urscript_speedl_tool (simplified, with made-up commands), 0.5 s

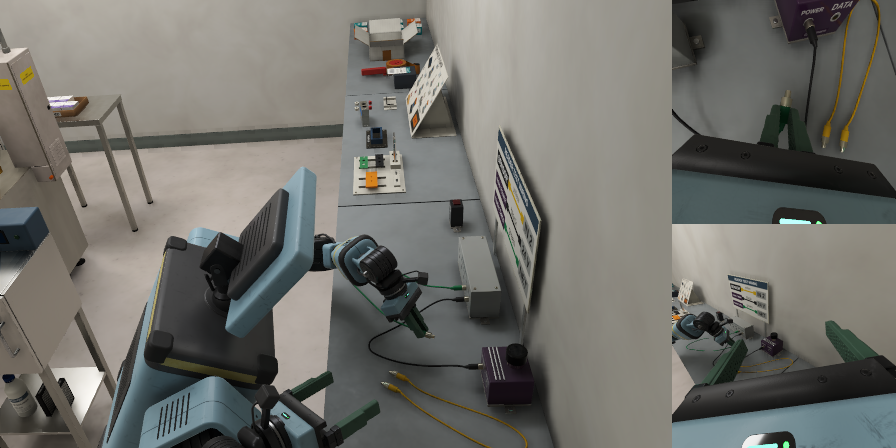R -46 731 598, 79 7 61, 60 -29 -75, 110. L 121 1080 1068, 46 84 -28, -51 0 -86, 13. Base. Camera 1163, -5 57 82, 100 9 0

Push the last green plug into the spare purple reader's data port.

right: speedl(in_tool([0.000, 0.000, 0.000, 0.00, 0.00, 0.00]), a=5)
right: rq_move(0)
left: speedl(in_tool([0.158, 0.162, 0.112, 0.34, -0.01, -0.56]), a=5)
left: rq_move(255)
set_base([0.000, 0.000, 0.000])
